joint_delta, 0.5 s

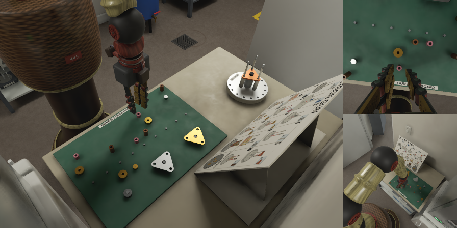R joints -6 22 47 95 0 17 -5, 494 46 71, -1 0 -100, 18 -98 0, 26. Torso joints 411. Base. Camera 935 -236 666, -45 44 -78, 68 73 2

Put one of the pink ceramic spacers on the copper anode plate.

R499511504493490492510500 B500500500
